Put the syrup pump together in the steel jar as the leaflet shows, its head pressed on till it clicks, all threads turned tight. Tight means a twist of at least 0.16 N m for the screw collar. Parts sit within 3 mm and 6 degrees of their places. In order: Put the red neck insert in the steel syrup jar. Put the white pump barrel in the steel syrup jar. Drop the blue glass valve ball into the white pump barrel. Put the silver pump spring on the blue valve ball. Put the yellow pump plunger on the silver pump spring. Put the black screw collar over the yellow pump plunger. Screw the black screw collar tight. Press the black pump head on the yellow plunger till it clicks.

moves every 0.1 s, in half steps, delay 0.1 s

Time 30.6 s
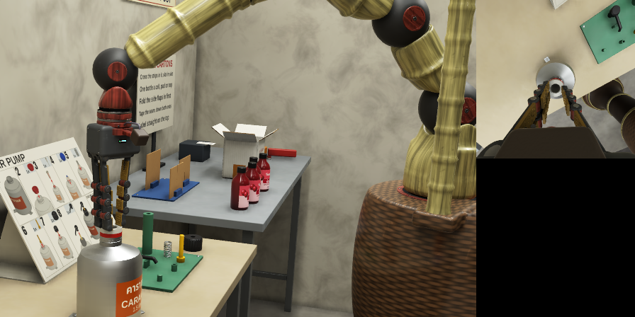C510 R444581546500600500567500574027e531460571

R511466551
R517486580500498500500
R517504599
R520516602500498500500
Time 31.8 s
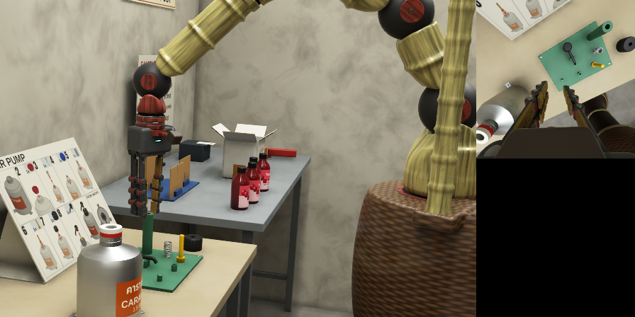C510 R454590601500600499564501577035e534455597

R518546594
R520544594500498500500
R520548594
R520552592502498501500
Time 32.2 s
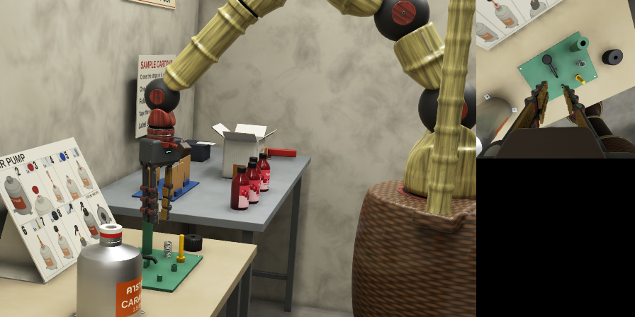C510 R457600622500600499563500578035e532459607

R517552589502496501500
R515552583
R512546563
R510538539
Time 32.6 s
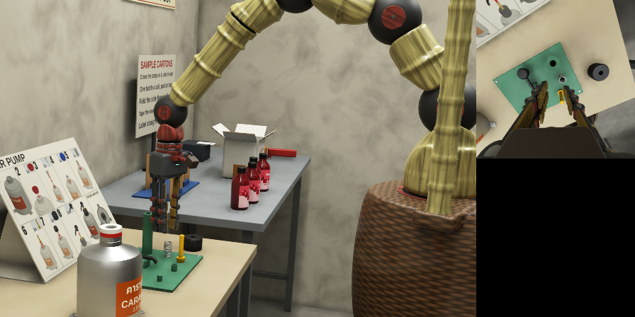C510 R461612641500600499561500579035e529468620

R504520517502498501500
hold
hold
hold
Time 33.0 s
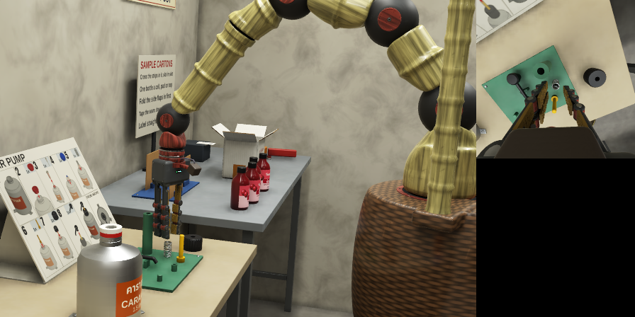C510 R461615643500600500561500580035e529470622

R502516501
R502532501
R504540501
R502530501500500500478
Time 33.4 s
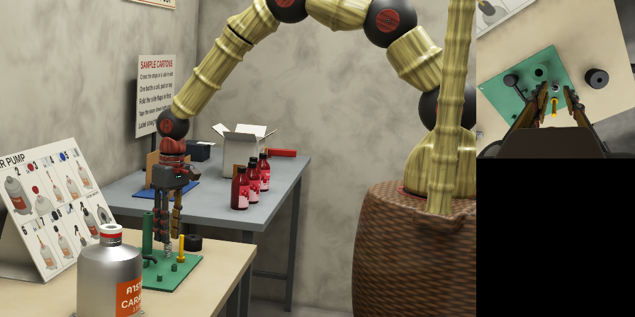C510 R461619644500600500561500580035e528472622

R502516501
R502508500
hold
hold
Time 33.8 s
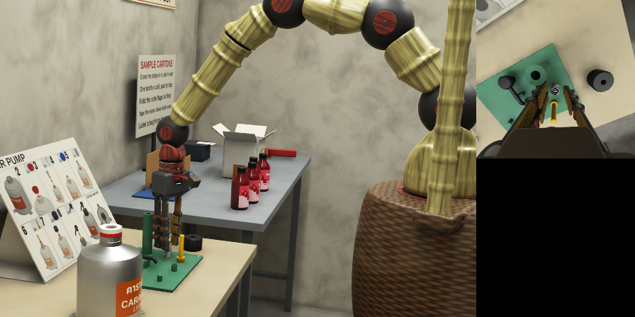C510 R461622644500600500561500580033e526475622

hold
hold
hold
hold
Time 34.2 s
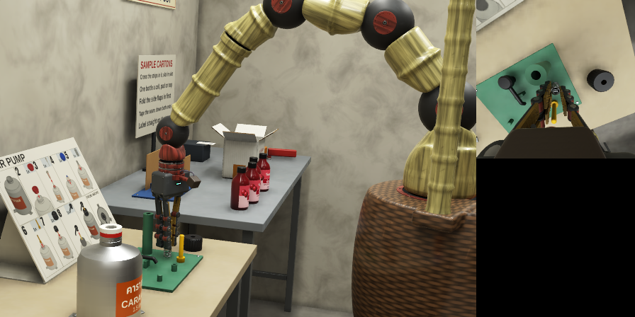C510 R461622644500600500561500580019e526475622

R501474498500500500494
R500448492
R495422472
R495416450
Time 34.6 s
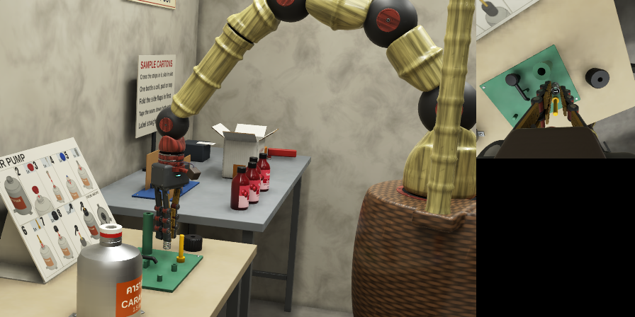C510 R461615642500600501561500579019e528471621

R491416432
R488424421
R486432413
R485438409
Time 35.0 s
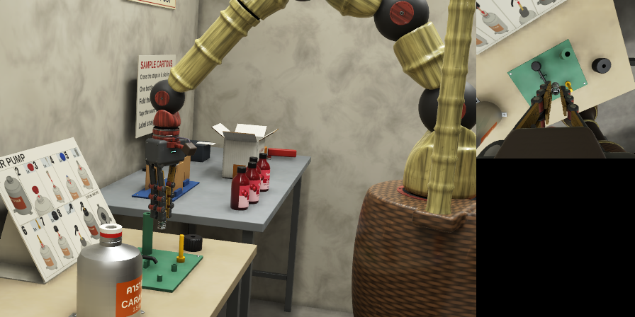C510 R458598627500600501561499579018e533460612

R486444405
R485448403
R485452401
R484456399
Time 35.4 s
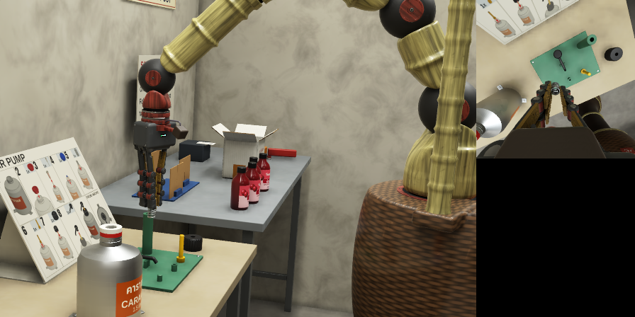C510 R454586607500600501561499579018e536453601

R484460397498500500500
R486462396
R483464395
R483468395
